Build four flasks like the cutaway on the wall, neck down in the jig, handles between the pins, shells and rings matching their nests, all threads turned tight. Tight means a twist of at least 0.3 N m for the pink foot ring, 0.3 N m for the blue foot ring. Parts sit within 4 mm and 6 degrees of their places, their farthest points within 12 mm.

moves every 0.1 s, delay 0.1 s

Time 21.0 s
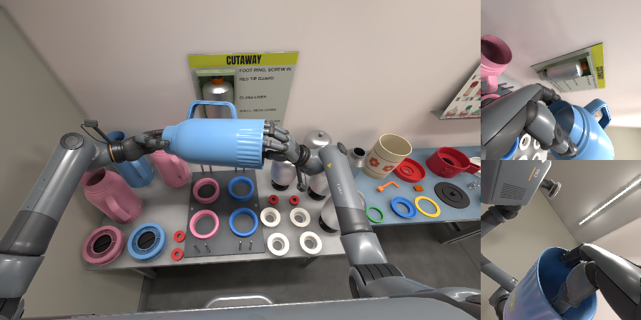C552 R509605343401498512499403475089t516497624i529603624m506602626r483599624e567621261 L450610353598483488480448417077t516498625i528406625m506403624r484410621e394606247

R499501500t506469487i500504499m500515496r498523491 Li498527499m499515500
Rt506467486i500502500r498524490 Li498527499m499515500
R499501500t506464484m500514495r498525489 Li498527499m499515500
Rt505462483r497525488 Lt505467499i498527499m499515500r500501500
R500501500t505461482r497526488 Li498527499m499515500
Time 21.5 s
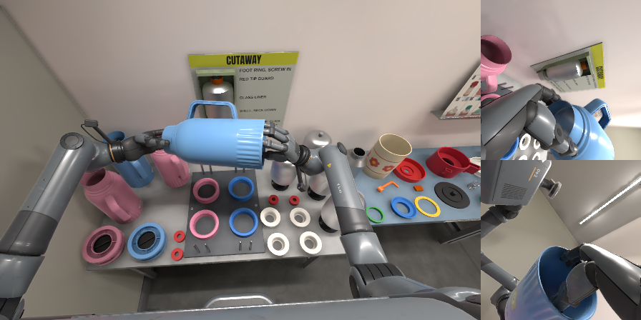C552 R509606343401498512499403475090t517500625i529606623m506606626r483601623e567621261 L450610353598483487480448417077t517498625i528406625m506403624r484411621e394606247

R500502501t506461482m500514495r497527487 Li498527499m499515500
R500502501i500501500r497528487 Li498527499m499515500
Rr497528487 Li498527499m499515500r500502500
Rt506459482r497528487 Li498527499m499515500
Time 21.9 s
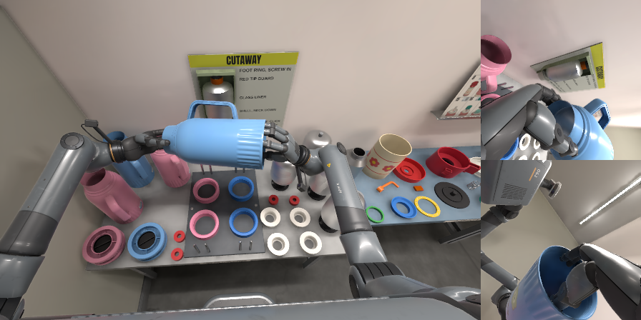C552 R509606344401499511499403475089t517501626i529606624m506607625r482603622e567621261 L451610353598483488480448417077t517498625i528406625m506403624r484410621e394606247

Rt506459481r497529486 Li498527499m499516500
Rt507458481m500513496r497530486 Li498527499m499516500
Rr497530485 Li498527499m499516500
Rr497531485 Li498527499m499516500
Rr497532484 Li498527499m499516500r499501500
Rt507457480 Li498527499m499516500
Rt508456479r497532483 Li498527499m499516500
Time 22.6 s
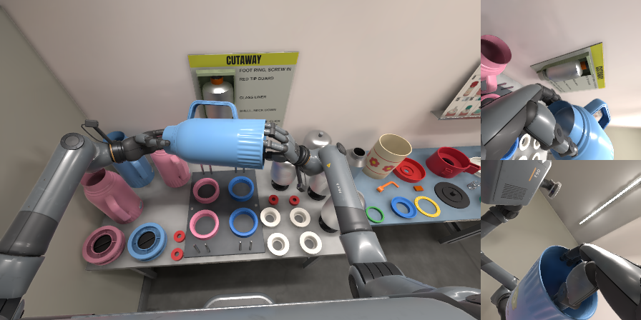C552 R509606344401498511499403475089t518501626i529606623m506608624r482603622e567621261 L451610353598483488481448417077t516498625i528406625m506403624r484410621e394606247

Rr497533482 Li498527499m499516500r499502500
Rt508454478r497533482 L500500499499501499500t505472500i499523500m499513500r500502500
Rt508454477r497534482 Lt502488501i499509501m499506501r500501500
Rr496535481 Lt500501500i500499500m500499500r500499500
Rt508454478m500511497 L501499500i500499500r500498500
Lt500501500i500498500m500498500r500498500
Rt509455479 Lt500501500i500499500m500498500r500497500
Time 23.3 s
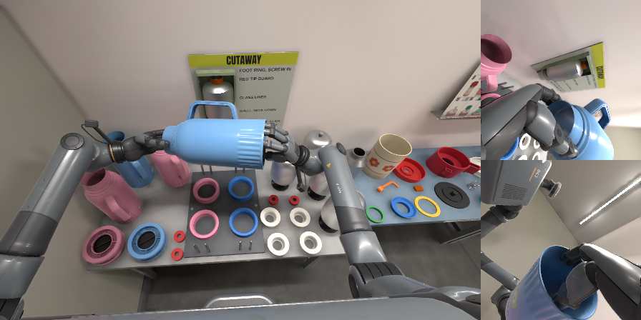C552 R509607344401498511499403475089t518501625i529606623m506608624r482603622e567621262 L451610353598483488480448417081t516501625i528404625m506401624r483409621e394606247

Lt500504499i500496500m500496500r500495500
Lt501509498i501493499m500491500r499488500
Lt501510497i501493499m500493500r499487500
Rt509456480m500510497 Li501494499m500496500r499490500
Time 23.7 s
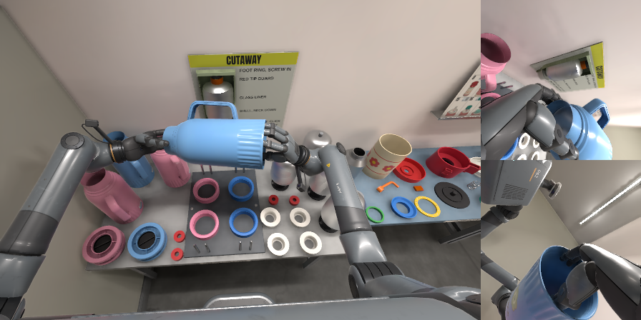C552 R509607344401498511499403474090t518501625i529606623m506608625r482603622e567621262 L451609353598482487479448417090t516505624i529399624m506396625r483403621e394606248

Rt510457480
Li500499500
Lt500501500
Rm500511496 Lt500501500
Rt509459481
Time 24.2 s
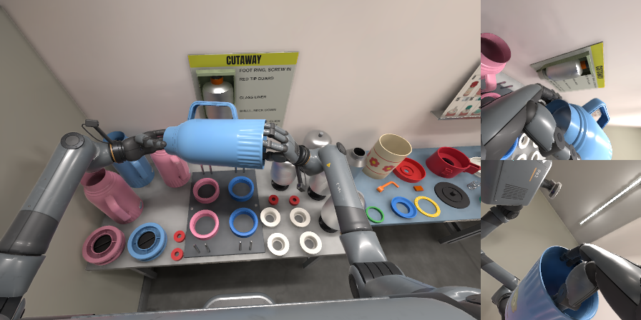C552 R509607344401499511499403474090t518500625i529606623m506607625r482603622e567621262 L451609353598482487479448417096t517512622i529393623m506392625r482393621e394606248

hold
Rt510459481
hold
L499500499
Rt510460482 L492501500
L482503502
Rm500512496 L473505503501500502500
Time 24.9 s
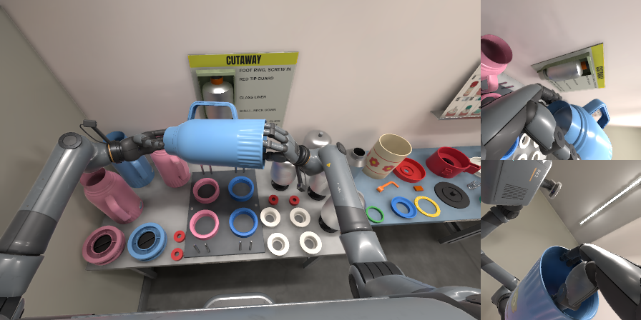C552 R509607344401499511498403474090t519500625i529606623m506606625r482603622e567621262 L448610353597482487479448417096t517513622i529393623m506392625r482393621e394606248

R499500500t509461482 L467506503502501505500
R499501501499501497500 L468506502504503509500
R499502502497503494500 L473507500506505513500
R499503503495504491500t509461482 L477507499507505516500
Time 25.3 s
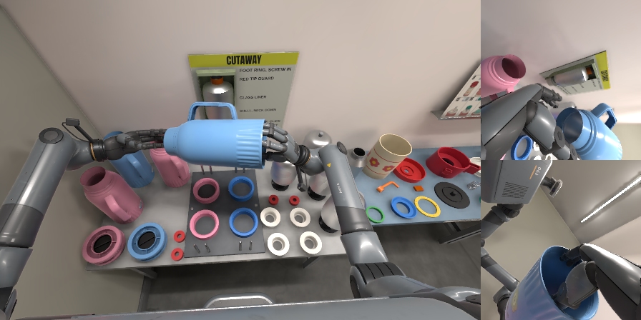C552 R508607344401502513495403476090t519500625i529606623m506607624r482604622e567621261 L435613354598492484482450416096t517513622i529394623m506392625r482393621e392603250

R499504504495504489500 L479507498508504516500
R499505505494505487500 L479507498508504516500
R498506506493505486500t508461483e518497494 L478507498507505516500
R497507507493506485500e519495495 L478508498507505516500
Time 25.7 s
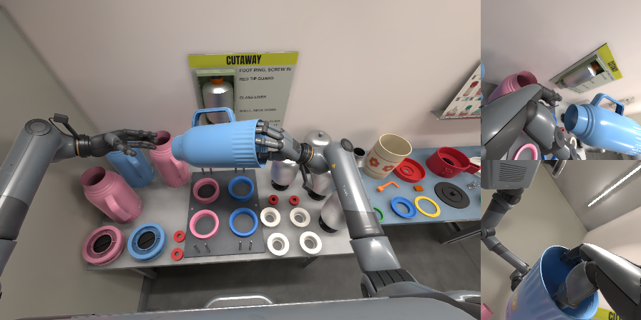C552 R508610346404521518476404486090t519500626i529606623m506607624r482604622e572621258 L426617354596518478487456411096t517513622i529394623m506392625r482393621e388598252

R498507507493506485500m500512497e518495496 L479508498507505515500
R498507507493506485500e517494499 L479508498507505516500
R497507507492505485500e517493502 L479508497507504516500
R496507508493505485500t508460482e517491504 L480508497508504515500
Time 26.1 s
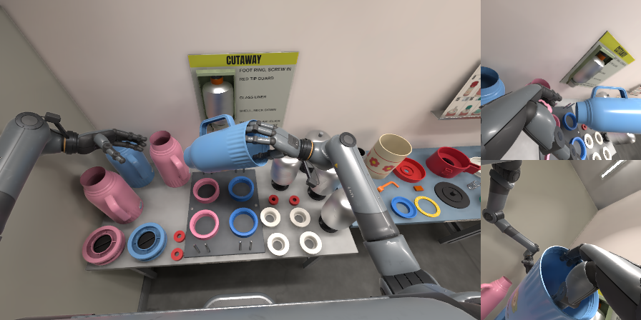C552 R507614350414545522454411499090t519500626i529606623m506607625r482603622e580618257 L416622353587542474490464407096t517513622i529394623m506392625r482393621e385594253

R496508509493506485500e517490506 L480508497508505515500
R496509509493506485500t507459482e517489508 L479508497507505516500
R496509509493506485500 L479508497507504516500
R496509509493506485500t507460482 L480509497507504516500
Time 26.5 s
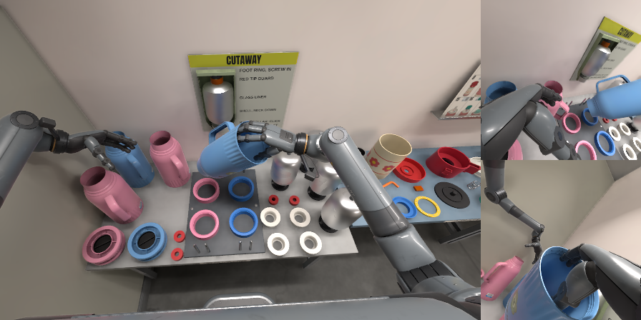C552 R505619354428566522435425514090t519499625i529605624m506606625r482602622e587614260 L406626351573564475491472404096t517513622i529394623m506392625r482393621e382591252

R496509509493505485500t507460482 L480509497507505516500
R496510510493505485500 L480509497507505516500
R495511511493506485500t507459481 L481509497508505515500
R495512512493506485500 L480509496508504515500
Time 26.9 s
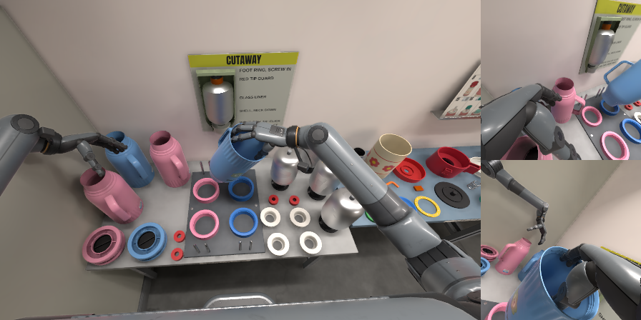C552 R504624358448583519422444527089t519501625i529605624m506606625r482603622e592608267 L397631350554582479490481402096t517513622i529394623m506392625r482393621e380588249

R495512512494506485500t507457480m500513495 L480509496507504516500
R495513512494506485500t507457480 L480510496507505516500
R494514513493506485500i500502499 L480510496507505516500
R495513513493505486500t507458480 L481510496507504515500
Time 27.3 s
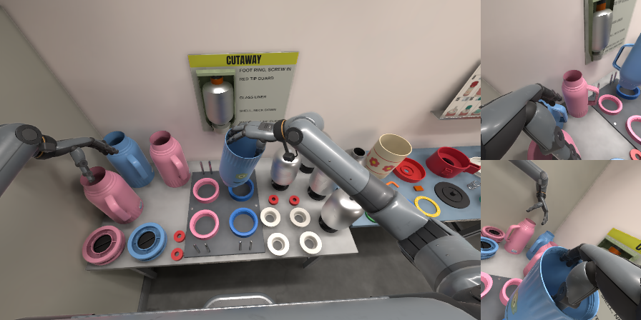C552 R502630364470594513414467540090t519500625i529606624m506606625r482603622e590604276 L387636349532594486486490402096t517513622i529394623m506392625r482393621e378587245

R495512512494504488500 L481510496507504515500e496494487
R496510509496504491500 L482509496507504515500e497495488
R498507506498503493500m500513495 L483509496506504514500
R499503503499501496500 L488507497505503510500
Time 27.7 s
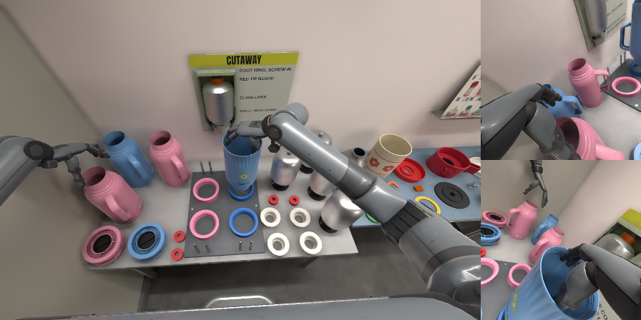C552 R501636368486599506413485548090t519500625i529606623m506606625r482603622e584602284 L378640348509599495481497402096t517513622i529394623m506392625r482393621e377585239

Rm500514496 L492504498504502507500
Rt506458481i500499500m500514496 L496502499
Ri500498500
Ri500498501m500514496
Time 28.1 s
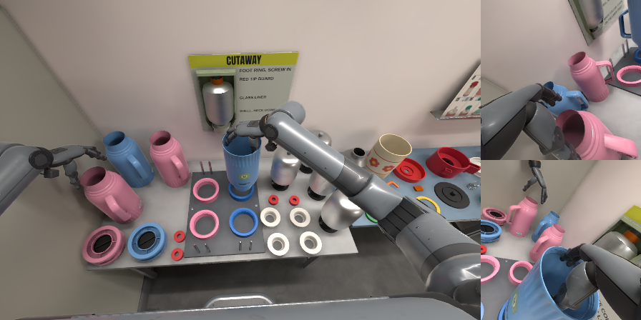C552 R501636369489599505413488548089t519500625i529606623m506606625r482603622e583601286 L375642348501600500479500402096t517513622i529394623m506392625r482393621e377585237

Ri500500501 L500500500
Rt507456480i500501500
Rm500516495
Rt508455479i500503499
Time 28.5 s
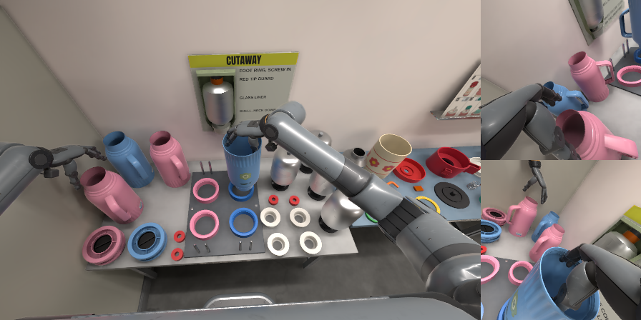C552 R501636369489599505413488548086t518501625i529603624m506604625r483601623e583601286 L375642348501600499479500402096t517513622i529394623m506392625r482393621e377585237

Rt508456479m500518495
Rt508458479
Rm500516494
hold
Rt509457479
Lt500496501i500501500m500501500r500501500
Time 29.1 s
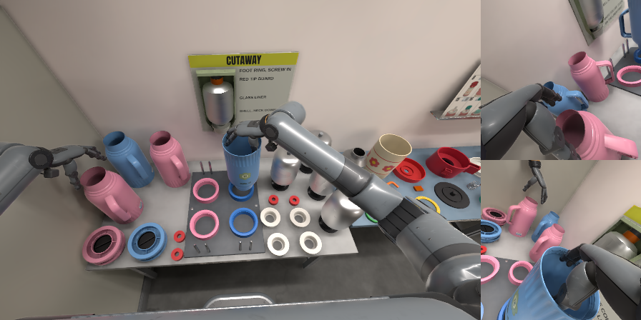C552 R501636369489599505413487548090t518499625i529605624m506607625r482603622e583601286 L375642348501600499479500402096t517513622i529394623m506392625r482393621e377585237

R500504499500500501500 L500504499t500495502r500505500
R498511498500500503500 L501509498t500491503i500503501m500502501
R498515498500500504500t509458480 L501515498t500499501i500503501m500505500
R499516499 L500518500
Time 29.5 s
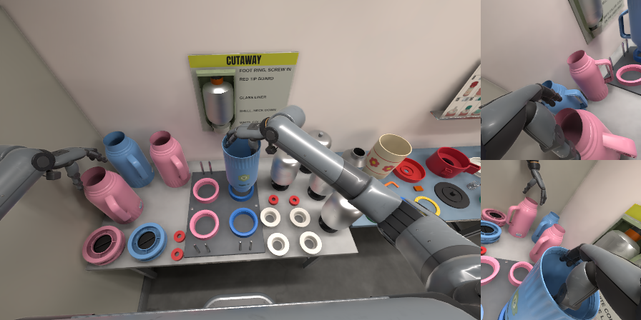C552 R500639368486599505413485548090t518499625i529605624m506607625r482603622e583602285 L375645347501600499479500402096t517507624i529395624m506394625r482398621e377586236

R500517499i500502499 L500518500
R500518499t510458480 L500517500
R500517500 L501512500
R501519501t509459481i500502500 L500506500
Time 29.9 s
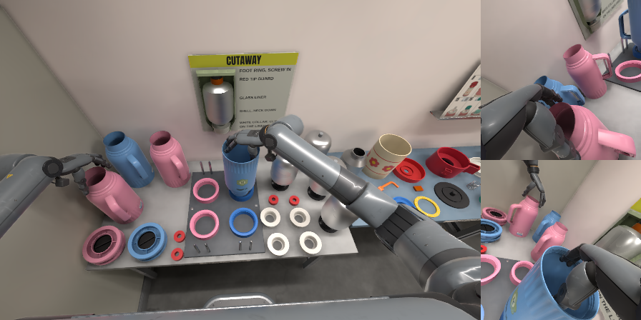C552 R500645369484599506414483548090t519499625i529604624m506607625r482603622e582604284 L375652347501600499479500402095t517509623i529398625m506398624r482398621e379589238

R501522500
R502525500
R500524500t509462482
Ri500501500m500517495 L499502503
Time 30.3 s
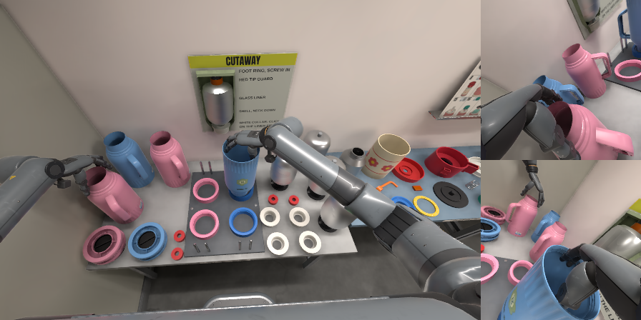C552 R500646370483598508414482548091t519498625i529605623m506606625r483602623e581605285 L375653348501600500479500402095t517509623i529398625m506398624r482398621e379590239

hold
R500523499m500518495
Rt508460481
Ri500503498
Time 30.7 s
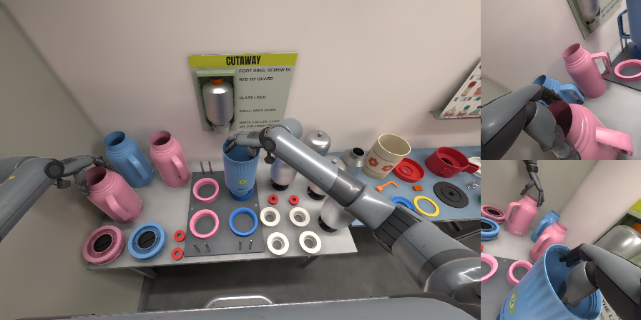C552 R499647370483598509414481548089t519499625i529604624m506605625r483601623e581605284 L375653348501600500479500402095t517509623i529398625m506398624r482398621e379590239

Rt508459481 L499502504
Ri500504498
R502520499t508462482m500519494 L500502504499501500500
Rt508463483i500503499
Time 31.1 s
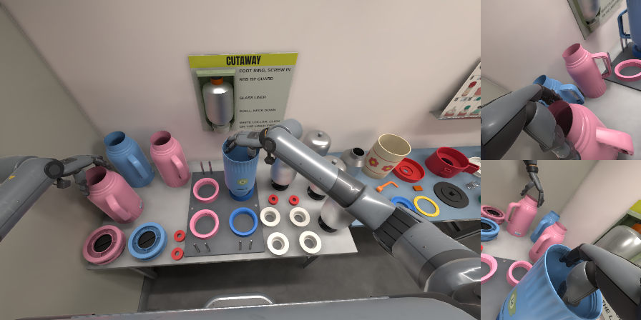C552 R499647370483598509414480548091t518497625i529603624m506606625r483601622e581605284 L375653348501600500479500402095t517509623i529398625m506398624r482398621e379590239

hold
Rt508464483m500519493
Ri500504499m500521493
R501515499i500505498
R501504499m500521492
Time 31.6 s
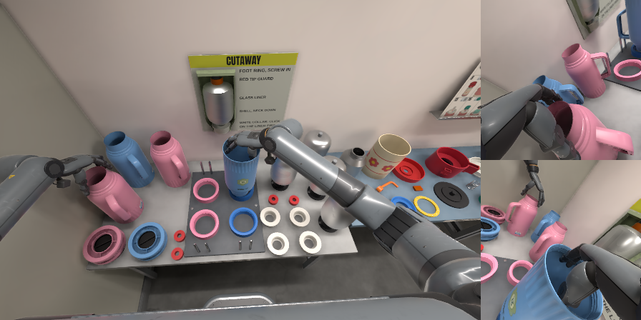C552 R500647370483598509414481547091t518496625i529603624m506605626r483601623e581605284 L375653348501600499478500402095t517509623i529398625m506398624r482398621e379590239

R501493499t509465484i501505498m500521492
R501485499m500522492
R501481500i501505498
R500488498
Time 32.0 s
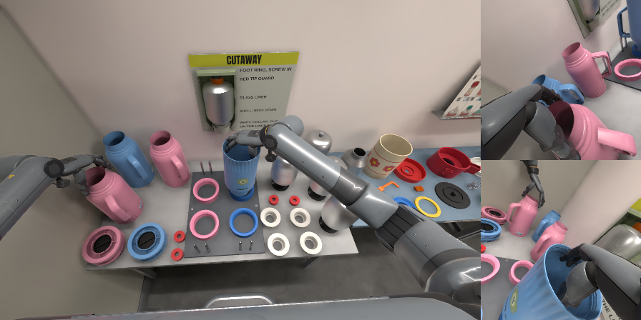C552 R500644368484599506414484548091t518499625i529606623m506607625r482603622e582604283 L375653347501600499478499402095t517509623i529398625m506398624r482398621e379589237

R500496499m500520492
Rt509461482
Rt508459482i500501499m500518492
Rt508458481
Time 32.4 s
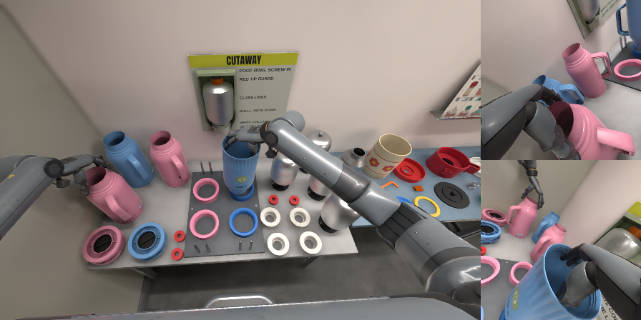C552 R500642368485599505414484548089t519502626i529607623m506608625r482604622e583603284 L375653347501600499478499402095t517509623i529398625m506398624r482398621e379590238

hold
Ri500499501m500517493
Rt508457481i500498502m500516494
Rt508456480
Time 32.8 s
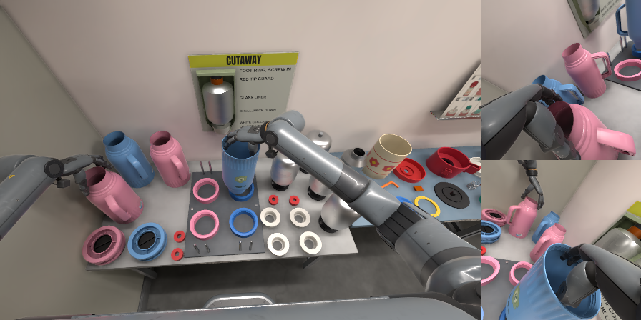C552 R500642368485599505414484548091t519502626i529609622m506610624r482606622e583603284 L375653347501600499478499402095t517509623i529398625m506398624r482398621e379590238

Rm500515495
Rt508455479m500515495
Rm500515495
R500500499500500499500t508456478
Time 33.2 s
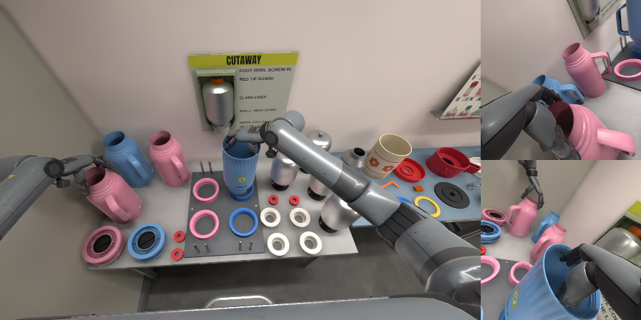C552 R500642368485599505414484548089t518500626i529605624m506608625r482604622e583603284 L375653347501600499478499402095t517509623i529398625m506398624r482398621e379590238

R501499500501500496500t509456478
R502499500503500495500
R502506500502500496500t509455477
R501514499
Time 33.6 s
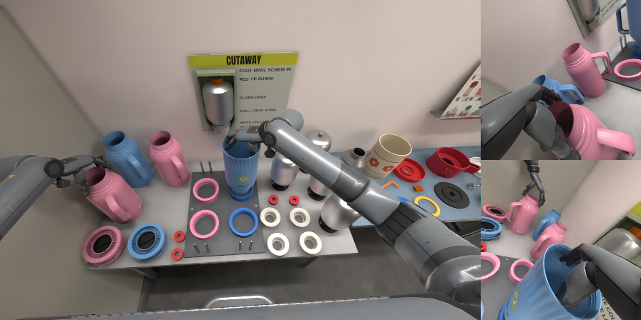C552 R501641368489599507413487548090t518500626i529605624m506608625r482604622e583603284 L375653347501600499478499402095t517509623i529398625m506398624r482398621e379590238

R500518499m500515495
R500518500
R500516500m500514495
R501517499500499500500
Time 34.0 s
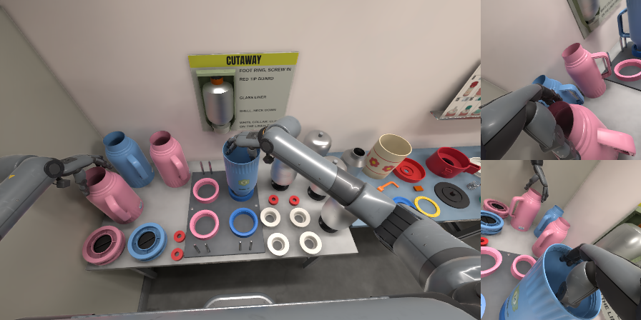C552 R501648369490599508413488548090t519500626i529605624m506608625r482604622e581604284 L375653347501600499478499402095t517509623i529398625m506398624r482398621e379590238

R500515499t507454477
R500510499t506454477
Rm500513495
R499501499t505454477
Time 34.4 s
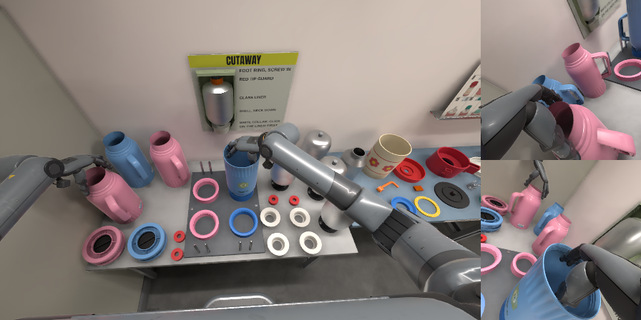C552 R501653368490599509414487549089t521501626i529605624m506608625r482604622e580606282 L375653347501600499478499402095t517509623i529398625m506398624r482398621e379590238

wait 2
R499500499t504455478
Rm500513496
L500500500
Rt503456479
Rm500512496
Rt499479493i500496501m500502498r498515493 Lt500495500i500504500m500504500r500503500
Rt497495498i499491501m500492500r500499498 Lt500493500i499506500m500505500r500505500
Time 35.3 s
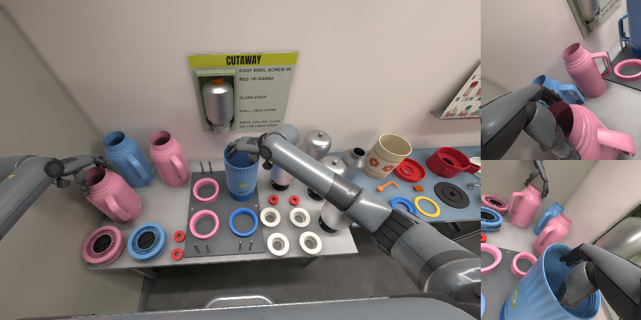C552 R501654368490599509414487549089t520501626i529605624m506608625r482603622e580606282 L375653347501600499478499402094t517509623i529398625m506398624r482398621e379590238

Rt497503498i499489500m500488500r501492499 Lm500505500r500505500
R500500500t497502498i499491499m500487501r501489500 Lt500495500i500505500m500505500r500505500
Ri499492499m500487500r501488500 Lt500493500i499505500m500505500r500505500
Rt499505498i499489500m500488500r501488500 Lt500493500i499505500m500505500r500505500
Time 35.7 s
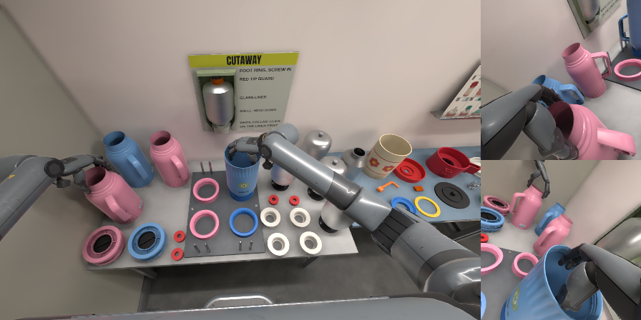C552 R501654368490599508413487548074t517503625i528592625m506595625r483595621e580606282 L375653347501600499478499402080t517501623i528405625m506404624r483404621e380590238

Rt500509499i499489500m500488500r501489500 Lt500498500i500505500m500500501r500505500
Rt500510500i500495500m500495500r500495500 Lt500489501i500505501m500503500r500505500
Rt500505500i500497500m500495500r500495500 Lt501473500i499513501m500508500
Rt500501500m500499500r500497500 Lt502457495i498522500m500513499
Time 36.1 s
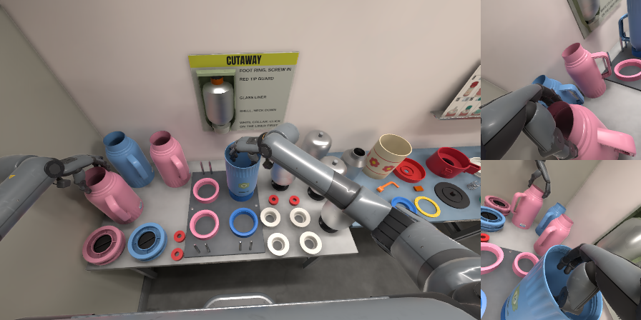C552 R501654368490599508413488547054t517511623i527581625m506583625r484584621e580605283 L375653347501600499478499402077t517499623i528408625m506404625r484410621e379590238

Rt501515498i499490499m500495499r500497500 Lt503456493i498524499m500515499
Rt502528494i499482497m500491498 Lt504457493i498525499r500507500
Rt502530493i499483497m500490498 Li498525499m500516499
Rt499490502i501507501m500502501 Li498525499
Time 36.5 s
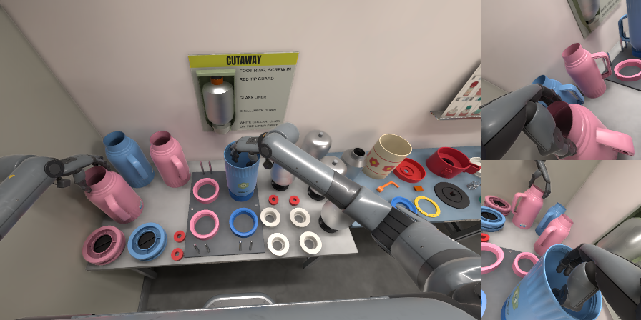C552 R501654368490599508413488547026t518530621i526569623m506576623r484581621e580605283 L375653347501600499478499402074t516497624i528408625m506404625r484411621e379590238

Li498525499
hold
hold
hold
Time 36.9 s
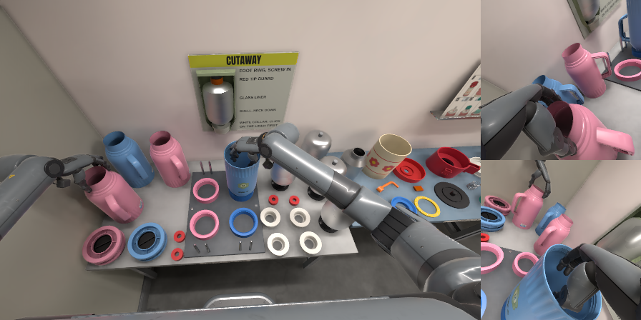C552 R501654368490599508413488547047t517516624i526579625m506580625r484581621e580605283 L375653347501600499478499402074t516497624i528408625m506404625r484411621e379590238

hold
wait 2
R497498501t500507500i500497500m500497500r500497500 L500490499
R495495502t500509500i500495500m500491500r501491500 L501479499499499500500
R496487502m500493500r501490500 L506467502497497498500
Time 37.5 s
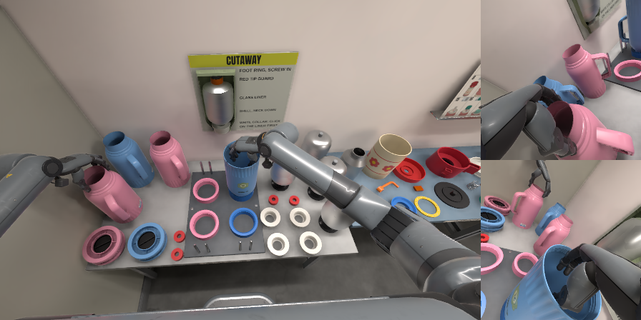C552 R500653369490599508413488547045t516517624i526578625m506579625r485579621e580605283 L375650347501600499478499402074t516497624i528408625m506404625r484411621e379589237

R499478501t500505500i500495500m500495500r500495500 L513460503493494496500
R501469500i500495500m500496500r500496500 L524459504490492494500
R501466498500500502500t500501499i500499500m500499500 L534464505488491493500
R497471491502499507500t501507498i500497499m500498499 L538471506488491492500
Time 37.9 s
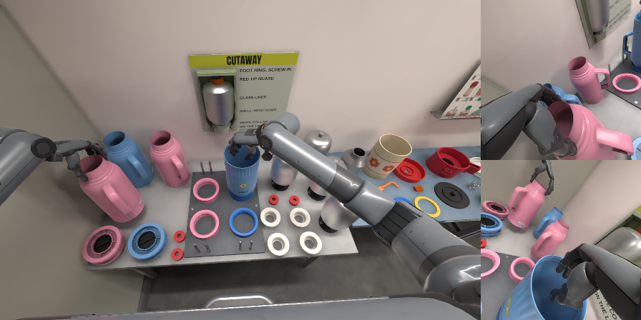C552 R500643369490599508413487547031t517524624i526572625m506571625r485571621e581604285 L383635348508599487487488401074t516497624i528408625m506404625r484411621e376584240

R493479483503497512500t500500499i500498500m500499500 L538477506487490492500
R491484477504496515500t500499500 L536483505487490492500
R489486473505496516500 L533486504487490492500
R487487471505496517500 L531489504487490491500t505458493
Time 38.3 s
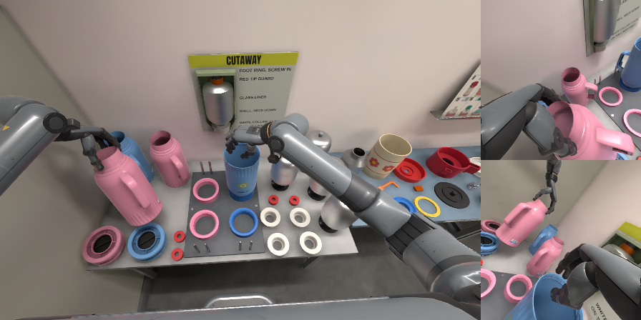C552 R496633361472595512415469542028t517525623i526570625m506570625r485570621e586605279 L399625349522593470500470405074t516497624i528408625m506404625r484411621e377582250

R486488471505496517500 L528491504487490491500
R487489471505496517500 L526493504487490492500
R487489470505496517500 L525494504487490492500
R490488471505496517500 L524494503487490492500
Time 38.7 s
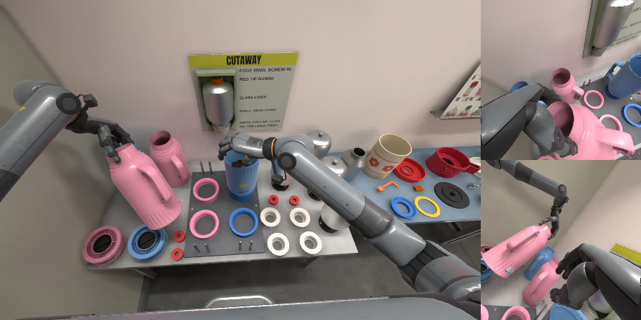C552 R489628349448584518423445534029t517524623i526570625m506570625r485569621e589610267 L412621350538582457509451413074t518497624i528408625m506404624r484412621e380583260

R494486471505496517500 L522495503487490492500
R502483474504496517500 L520495503488490492500
R511481479504496517500 L519496502488490492500
R520481487505496517500 L519496502487490492500
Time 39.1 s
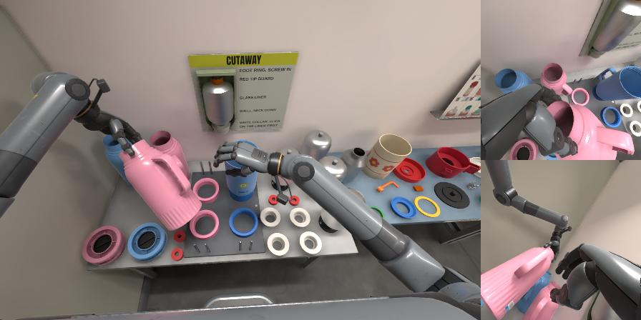C552 R487620337428566520438425525029t517524623i526570625m506570625r485569621e592612255 L422619351554568450515434426074t518497624i528408625m506404624r484412621e384584268

R526481494505496517500 L518496502487490492500
R529483501505495517500 L516497502487490492500
R531486505505495517500 L515498502487490492500
R532488507505495518500 L515498502487490491500
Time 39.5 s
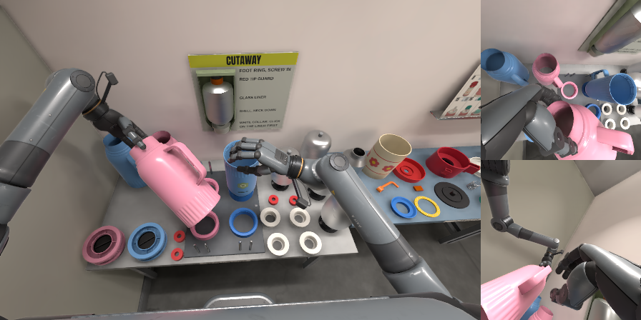C552 R498612335413545520458411514029t517524623i526570625m506570625r485569621e589616245 L430617352569550447516419444074t518497624i528408625m506404624r484412621e388585273

R532489509505495518500 L515497501487490491500e505501507
R532490510505496517500 L514497501487490492500e501496506
R531491510505496517500 L513498501487490492500e500495504
R529492510504495516500 L513498500487490492500t502458493i498525499e502499503
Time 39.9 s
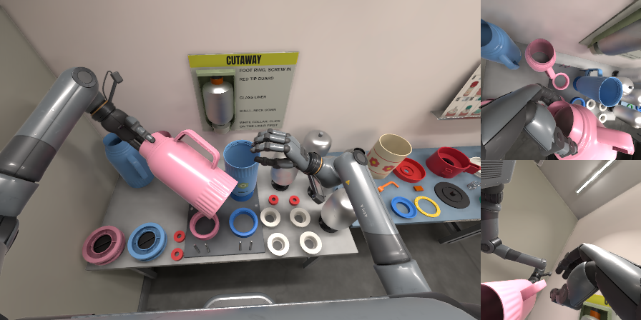C552 R512606338403519517482402505029t517524623i526570625m506570625r485569621e581620245 L437615353581531451513408463074t518497624i528408625m506404624r484412621e390585276

R525493510504496514500 L512498500487490492500e503503502
R518495508503497510500 L512498500487490492500
R511496504502498507500 L512499500487490492500
R506498501 L511498500487490492500
